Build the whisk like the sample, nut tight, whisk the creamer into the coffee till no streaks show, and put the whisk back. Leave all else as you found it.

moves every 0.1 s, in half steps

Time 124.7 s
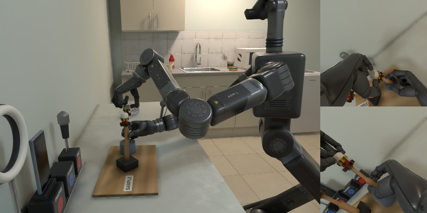C516 R465592469452509413412500548011t515531624i523557625m506557625r490543556l478542551e576588542 L466565469498600499600502503015t517475606i518433608m507456574r490459566l479461560e526556410

Lt500498500i500505500
Lt500498500i500505500
Lt500498500i501505500
Lt500501500i500501500
Lt500494497i501507496m500501499r500500498l500500499
Lt501487494i502513492m500500497r500500497l500500497
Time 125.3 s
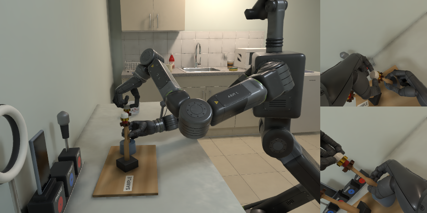C516 R466592469452509413412500548011t515531624i522557625m506557625r490543556l478542551e576588542 L466565469498600499600502503010t517472606i518437608m507456573r490459565l479461559e526555410

Lt502482492i504517490
Lm500500497r500500497l501500497
Lt502482492i504519490m500500497r500500497
L504498501500502500500i504519489m500500497l501499498
L501500502500514500500m500500497r499500497l500500498
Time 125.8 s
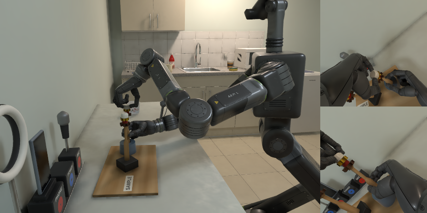C516 R466592469452509413412500548011t515531624i522557625m506557625r490543556l478542551e576588542 L466565469498600499600502501010t518471607i518437608m507456568r491460561l480460555e526555410

L501502502498526499500
L502502501498532499500m500500497r500500497l500500498
L504504501499532498500
L503504503499534498500m500500497r500499498l500499498
L501504502499534498500
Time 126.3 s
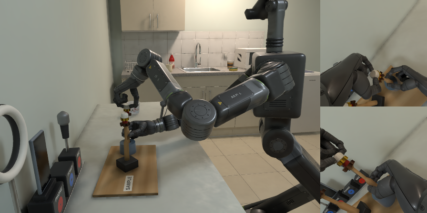C516 R466592470452509413412500548011t515531624i522557625m506557625r490543556l478542551e576588541 L466565469499600498596500473010t520471606i518437608m507456564r490459557l479460552e528555407

L501504502501534498500
L503504503501534498500t499482491m500499499r500499499l500499499
L503502503499534498500
L503502503499532498500
L503502503500522500500t498483491r499499499
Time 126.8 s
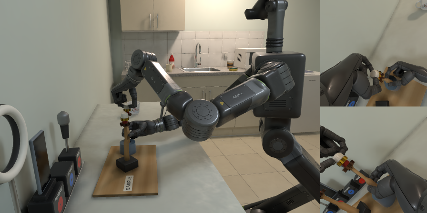C516 R465592470452509413412500548011t515531624i522557625m506557624r490543556l478542551e576588542 L465565469500600498585499448010t520471606i518437608m507455563r490458556l478459551e528555405

Rt504534485i498484493
hold
hold
L502498501500500500500
hold
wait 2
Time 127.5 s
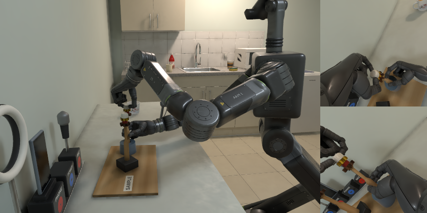C516 R465592470452509413412500548011t515531624i522557625m506557624r490543556l478542551e576588541 L465565469500600499585499447010t520471606i518437609m507455563r490458556l478459551e529555404

L503500503498492499500t499484492i504518489r500499500
Rt503531488i499486495m500488495 L505502504498480499500t499493497i502509496
Rt502529489i500487495m500489495 L505502504500474500500t500501500i501500500r500501500
Rt502527490i499488496m499490496 L504500501500474500500i500499500r500501500
Rt501526490i498489496 L503482503t500502500i499498500
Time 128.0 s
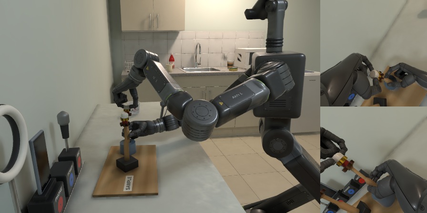C516 R466592469452509413412500548011t515531624i524557625m506557625r490543556l478542551e576588542 L466565469501600498593499463012t520472607i518435609m507455563r490458556l478459551e528555405

Rt501525491i498490496 L500462506499498502500t500503500i499498500
Rt501524492m500490495 L491450516505514505500t500504500i500496500
Rt502523492 L481448530508530509500t498509500i499490499m500501505r500500503l500500503
Ri498490496 L465448550513546514500t497506500m500501506r500501504l500501503
R501492502t502523492 L449450569516556517500i499495499m500500506r500501507l501502506
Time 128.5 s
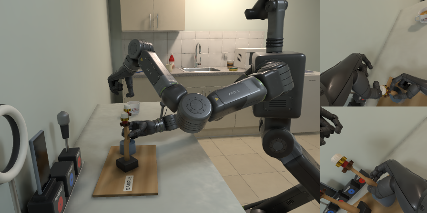C516 R466592469452509413412500548011t515531624i524557625m507558625r490543556l478542551e576588542 L460553477494600506581508441025t518481607i516426608m507456568r490459559l478459554e525551411

R501466502e481482522 L438458580517560519500m500500506l500501504
R501438502e465462544 L435466583515556519500m500500505r500501504
R502428509503502503500e461452551 L445476570512544516500r500500502l500500502
R505428518511502505500 L460486553509532511500m500500502r500500502
R508428544531504515500 L480492526507516506500
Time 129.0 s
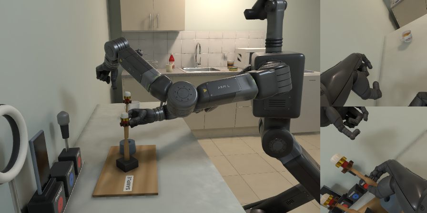C516 R466577472451513414413495549011t515531624i524557625m507558626r490543556l478542551e569580552 L445547495488597521549524416025t517481606i516425608m507456574r490460565l478460558e518545428

R511424572553506525500 Lr500500501l501500501
R513430595570510530500e475412609
R512436605577510530500e483396610 L504498501
R506446612578510526500e493396598
R499456612574510523500e504402582
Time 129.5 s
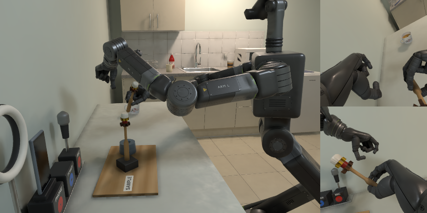C516 R467562499437548439424446536011t515531624i524557625m507558626r490543556l478542551e564557579 L445546495487597522549526416025t517481606i516425608m507456574r490460566l479460559e518545430

R497460613574512523500e510404574
R495462613571512520500t503522492e517410563
R495468613570510516500e522416554
R492470616571510514500e524420546
R491474614570512511500e526428539
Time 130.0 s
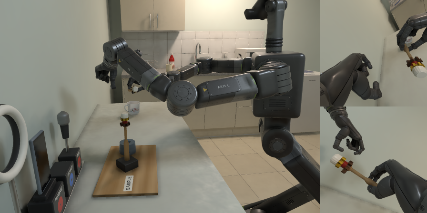C516 R465555530424563484437423498011t515531624i524557625m507558625r490543556l478542551e569534595 L445546495487597522549525416025t517481606i516425608m507456574r490460566l479460559e518545430

R488476615568512511500e525432530
R486476615568512509500e524436524
R486482615569512507500e522442517
R487482613567512505500
R488484615570512503500
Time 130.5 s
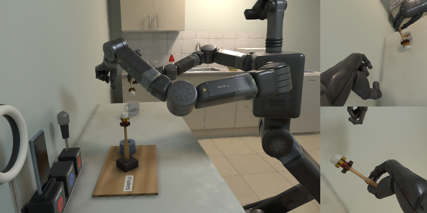C516 R461550562421553531439433458011t515531624i524557625m507558625r490543556l478542551e576518601 L445546495487597522549525416025t517481606i516425608m507456574r490460566l479460559e518545430

R489488613568514501500e512462501 Le499498502
R486492615571514499500e505466495
R484496614573514498500e502488499
R484506614574514494500e498512506
R486524608575514492500e496538507
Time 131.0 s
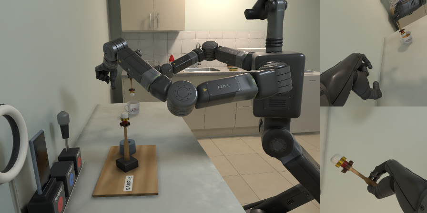C516 R457549594428522566431473433011t515531624i524557625m507558625r490543556l478542551e578513602 L445547495487597522549525416025t517481606i516425608m507456574r490460566l479460559e518545429

R487536598571514491500t504522492i498491497e489550503
R492548571554512492500e486552498
R497546539532506497500e488546497
R501530517515502498500e492530498
Re496514499
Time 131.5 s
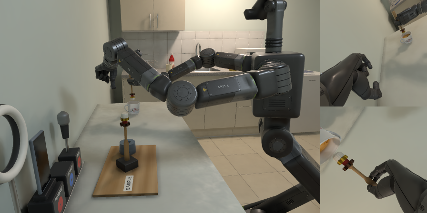C516 R455558608433501575425500433011t517532624i524558626m507558625r490543556l478542551e576524603 L445546495487597522549525416025t517481606i516425608m507456574r490460566l479460559e518545429

Ri498489496
hold
hold
hold
R501498498
hold
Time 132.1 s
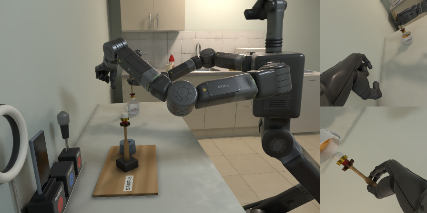C516 R455558608433501575425500433011t517532624i525558626m507558625r490543556l478542551e576524603 L445546495487597522549525416025t517481606i516425608m507456574r490460566l479460559e518545429

R503498497
hold
hold
hold
R506516502502502501500
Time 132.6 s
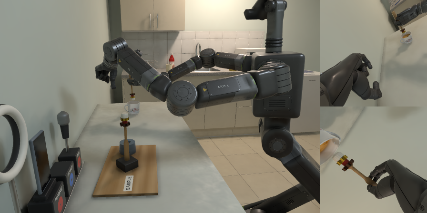C516 R455558607434501575425500434011t517532624i525558626m507558625r490543556l478542551e576524603 L445546495487597522549525416025t517481606i516425608m507456574r490460566l479460559e518545429

R509538505
R508556502502500501500
R504558501
R502558499e489544488
R502552499t501522492i497489496e489534487
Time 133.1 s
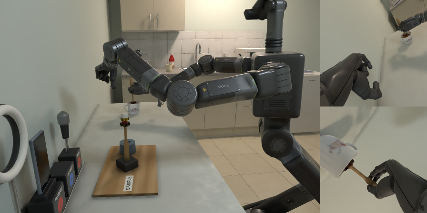C516 R456573608434500575425500434011t517532624i525558626m507558625r490543556l478542551e575534602 L445546495487597522549525416025t517481606i516425608m507456574r490460566l479460559e518545429

R504538495e491526487
R507524491e494518492
R514510496e502506501
R520504504
R510496517
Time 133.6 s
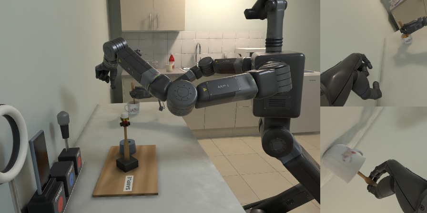C516 R458579608434500575425500434011t516532624i524558626m507558625r490543556l478542551e575537602 L445546495487597522549525416025t517481606i516425608m507456574r490460566l479460559e518545429

R496496522
R482496513
R477498500
R483498485
R494498476
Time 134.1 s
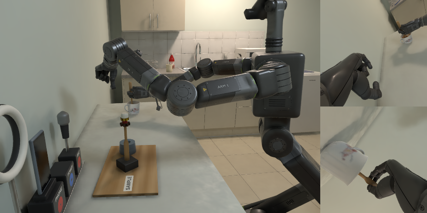C516 R454579608434500575425500434011t516532624i524558626m507558625r490543556l478542551e573539599 L445546495487597522549525416025t517481606i516425608m507456574r490460566l479460559e518545429

R511496476
R523496484
R529496502
R525498515
R510498524e504500507
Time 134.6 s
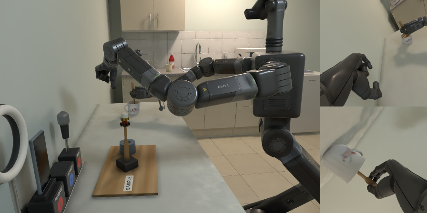C516 R459579608434500575425500434011t516532624i524558626m507558625r490543556l478542551e575538602 L445546495487597522549525416025t517481606i516425608m507456574r490460566l479460559e518545429

R493498525e495502495
R480496513e486506484
R478496498e483510479
R484498483e483508479
R494496476e488502484
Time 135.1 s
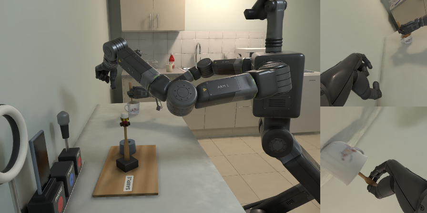C516 R454579608434500575425500434011t516532624i524558626m507558625r490543556l478542551e573539599 L445546495487597522549525416025t517481606i516425608m507456574r490460566l479460559e518545429

R510498478e499496498
R523498484
R527496501
R522496517
R509496526
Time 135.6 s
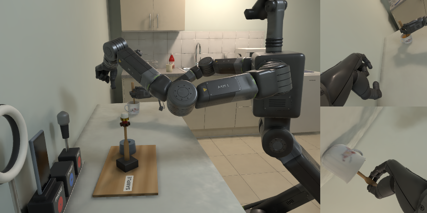C516 R458579608434500575425500434011t516532624i524558626m507558625r490543556l478542551e575537602 L445546495487597522549525416025t517481606i516425608m507456574r490460566l479460559e518545429

R495498524
R482496513
R478498498
R484498483
R494498476
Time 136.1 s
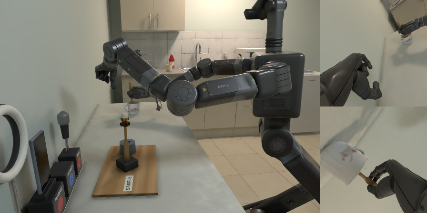C516 R454579608434500575425500434011t516532624i524558626m507558625r490543556l478542551e573539600 L445546495487597522549525416025t517481606i516425608m507456574r490460566l479460559e518545429

R510496478
R523496484e504488507
R527496501
R522496517
R509498526
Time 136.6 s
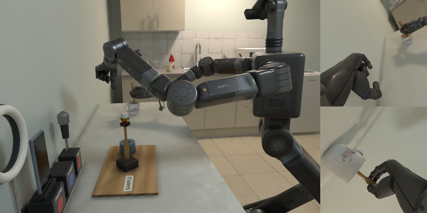C516 R459578608434500575425500434011t516532624i524558626m507558625r490543556l478542551e575537602 L445546495487597522549525416025t517481606i516425608m507456574r490460566l479460559e518545429

R495498524
R482498513
R476496497
R484498483
R495498474
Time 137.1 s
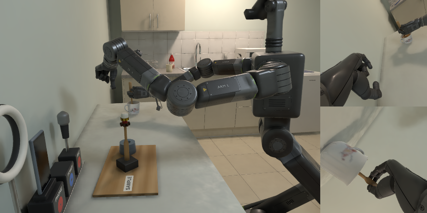C516 R454579608434500575425500434011t516532624i524558626m507558625r490543556l478542551e573539599 L445546495487597522549525416025t517481606i516425608m507456574r490460566l479460559e518545429

R511496476
R523496486
R528496504
R522498517e513492514
R508498523
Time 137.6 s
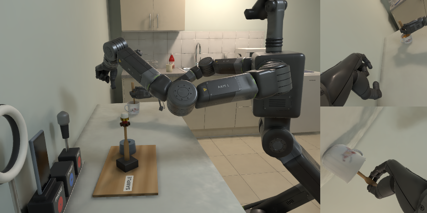C516 R458579608434500575425500434011t516532624i524558626m507558625r490543556l478542551e575538602 L445546495487597522549525416025t517481606i516425608m507456574r490460566l479460559e518545429

R495498524
R484498514
R477496500
R482496482
R495498474
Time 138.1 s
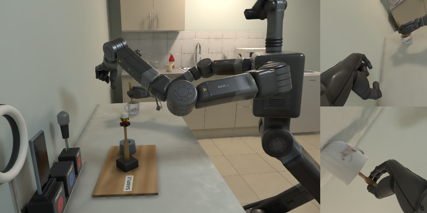C516 R454579608434500575425500434011t516532624i524558626m507558625r490543556l478542551e573539599 L445546495487597522549525416025t517481606i516425608m507456574r490460566l479460559e518545429

R511496476
R523496484
R527496501
R522498517e512494516
R509498526e504500507
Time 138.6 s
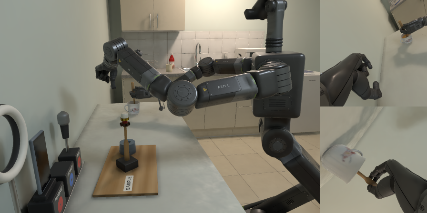C516 R459579608434500575425500434011t516532624i524558626m507558625r490543556l478542551e575538602 L445546495487597522549525416025t517481606i516425608m507456574r490460566l479460559e518545429

R495498526e497504497
R482496513
R478496498
R484496483
R494498476
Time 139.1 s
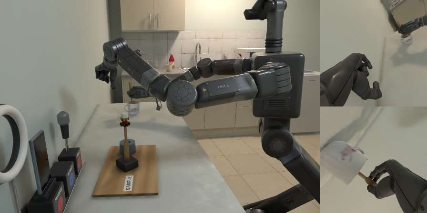C516 R454579608434500575425500434011t516532624i524558626m507558625r490543556l478542551e573539600 L445546495487597522549525416025t517481606i516425608m507456574r490460566l479460559e518545429

R511498476
R523498484
R527496501
R522496517
R509496526
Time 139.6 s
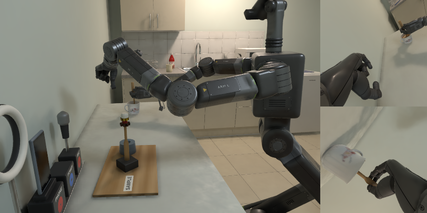C516 R459579608434500575425500434011t516532624i524558626m507558625r490543556l478542551e575538602 L445546495487597522549525416025t517481606i516425608m507456574r490460566l479460559e518545429

R497498526
R494498515
Re492496491
hold
hold
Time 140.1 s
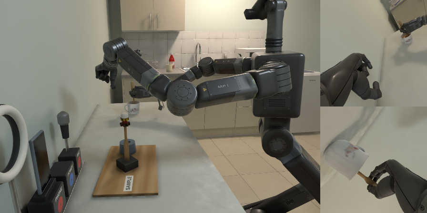C516 R457578610434500575425500434011t516532624i524558626m507558625r490543556l478542551e575537602 L445546495487597522549525416025t517481606i516425608m507456574r490460566l479460559e518545429

hold
hold
hold
Rt501521493
hold
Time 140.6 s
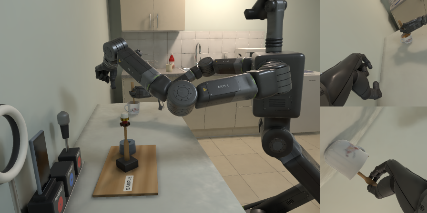C516 R457579610434500575425500434011t516532624i524558626m507558625r490543556l478542551e575538602 L445546495487597522549525416025t517481606i516425608m507456574r490460566l479460559e518545429

hold
hold
hold
hold
hold
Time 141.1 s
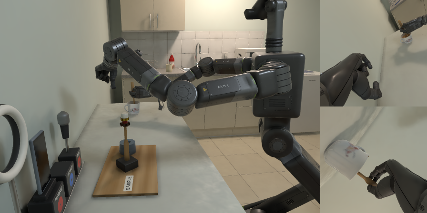C516 R457579610434500575425500434011t516531624i524558626m507558625r490543556l478542551e575537602 L445546495487597522549525416025t517481606i516425608m507456574r490460566l479460559e518545429

hold
hold
hold
hold
hold
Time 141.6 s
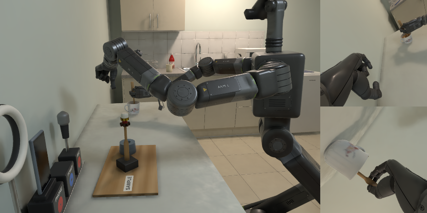C516 R457579610434500575425500434011t516531624i524558626m507558625r490543556l478542551e575537602 L445546495487597522549525416025t517481606i516425608m507456574r490460566l479460559e518545429

hold
hold
hold
hold
hold
